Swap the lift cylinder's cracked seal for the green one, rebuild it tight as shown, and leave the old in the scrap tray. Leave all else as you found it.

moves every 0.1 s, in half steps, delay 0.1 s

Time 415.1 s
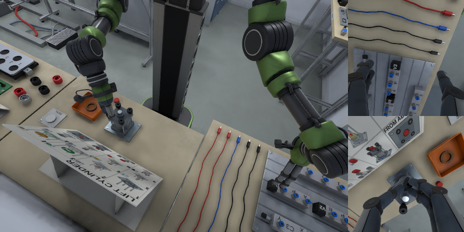C555 R454645351499600501438499578008t500487645i512513647m488512648e449590452 L609645308500600500535500594126t500575645i512426647m488426647e573570371

R502492502498350498500m500499499
R500498502500348498500m500498498
R498504504500348498500
R500506504502368496500
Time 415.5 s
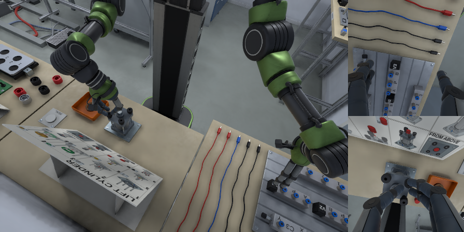C555 R454645352498600499400498502007t500487645i512511647m488512647e447587440 L609645308500600500535500594126t500575645i512426647m488426647e574570371

R502504506502414496500
R502500504502458498500
hold
hold
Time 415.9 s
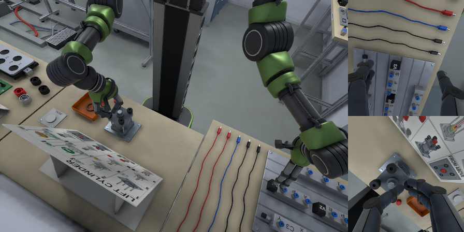C555 R455646352500600500411500455007t500487645i512511647m488512647e447584431 L609646308500600500535500594126t500575645i512426647m488426647e573570371

hold
R498510500500550500500
R498520500500600500500
R498520502500636500500
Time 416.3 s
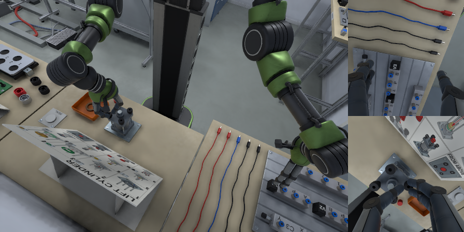C555 R454646351499600500406499467007t500487645i512511647m488512647e447584431 L609646308500600500535500594126t500575645i512426647m488426647e573570371

R500514504500646498500
R500514506500650498500
R502514506498650498500
R502512506498644498500
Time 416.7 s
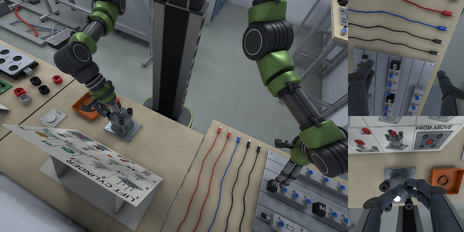C555 R453647351499600501413498550006t500487645i512511647m488510645e447588443 L609645309500600500535500594126t500575645i512426647m488426647e573570371

R502510506496636498500m500502503
R504500506496570498500m500503504
R508486506498484498500m500504504
R510480508500410498500m500506504
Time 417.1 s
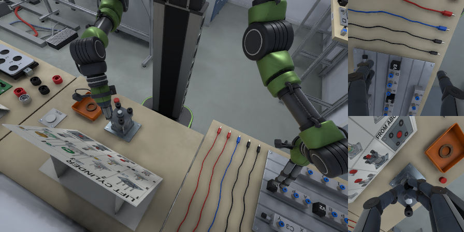C555 R453647351499600501459499591006t500487645i512513647m488508645e449590453 L609645308500600500535500594126t500575645i512426647m488426647e573570371

R508480506500370498500
R504488504498354498500m500501500
R502494502498348498500m500499498
R500500504500348496500
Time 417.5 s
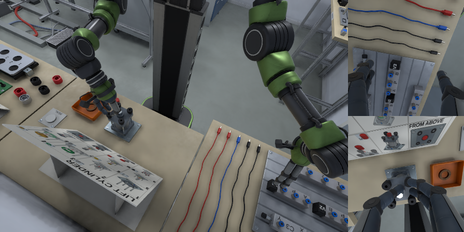C555 R454644351499600501409498541007t500487645i512511647m488513648e448589446 L609646308500600500535500594126t500575645i512426647m488426647e574570371

R498506504500348496500m500499499
R500512504502402496500
R502520504502496498500
R502522502502582500500
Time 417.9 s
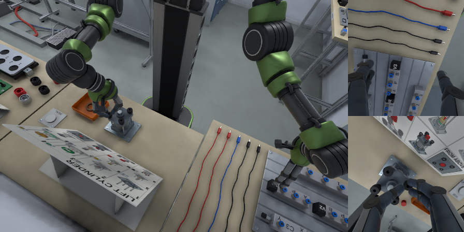C555 R454646351500600500405500470007t500487645i512511647m488512647e446585433 L609646308500600500535500594126t500575645i512426647m488426647e573570371

R500516504500630500500
R500514506500646498500
R500514506498650498500
R500512504498648498500m500501502
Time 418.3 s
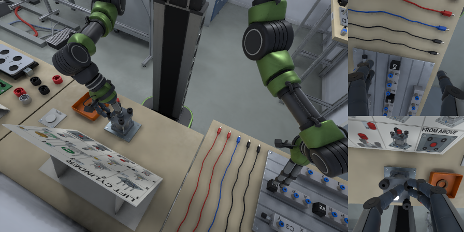C555 R454647351499600501408498540006t500487645i512511647m488510645e447588442 L609645309500600500535500594126t500575645i512426647m488426647e573570371

R502512504498642498500m500502503
R504506504496610498500m500503504
R506492506496528498500
R508482508498444498500m500504504
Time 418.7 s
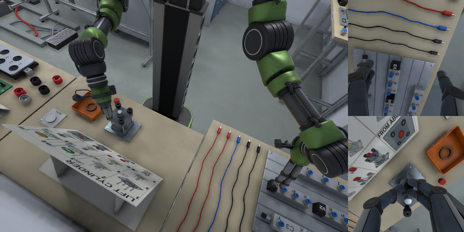C555 R453647351499600501460499592006t500487645i512513647m488508645e449590452 L609645308500600500535500594126t500575645i512426647m488426647e573570371

R508480506500386498500m500506504
R506484504498360498500m500504501
R502492504498352498500m500500499
R500496504500348498500m500499498
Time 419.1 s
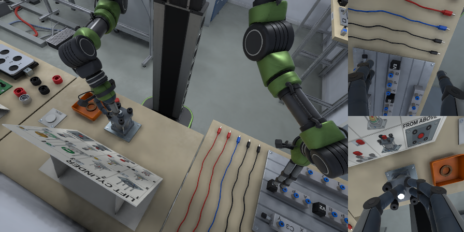C555 R454645351499600501414499551008t500487645i512511647m488513648e448589448 L609646308500600500535500594126t500575645i512426647m488426647e574570371

R498502504500348498500
R500508504502364498500m500499499
R502518504502448496500
R502522502502542498500
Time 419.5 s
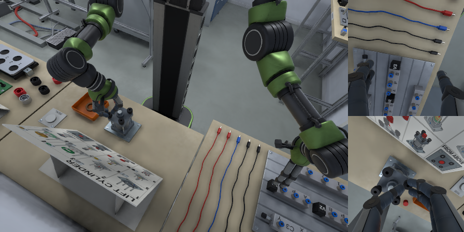C555 R454646352499600499404499471007t500487645i512511647m488512647e447586434 L609645308500600500535500594126t500575645i512426647m488426647e573570371

R500518502502612498500
R500514504500640498500
R500514504500650498500
R500512504500650498500m500501502
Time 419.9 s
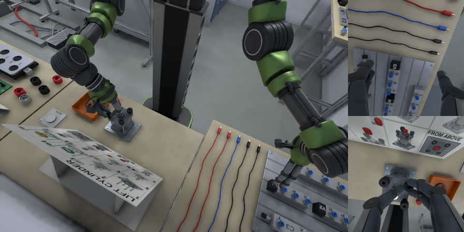C555 R454647351499600500404499529006t500487645i512511647m488510645e447587440 L609645309500600500535500594126t500575645i512426647m488426647e573570371

R502512504498646498500m500502503
R502510504496636498500m500503504
R506500506496572498500m500504504
R508486506498484498500
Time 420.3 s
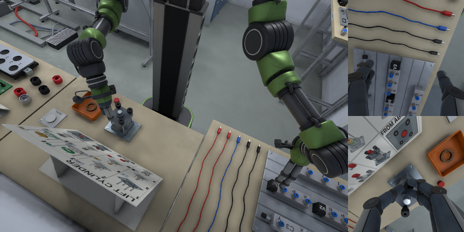C555 R453647351499600501457499590006t500487645i512512647m488509645e449590451 L609645308500600500535500594126t500575645i512426647m488426647e573570371

R510480508500410498500m500506504
R508480506498370498500m500507503
R504486504498354498500m500501500
R500492504498350498500m500499499
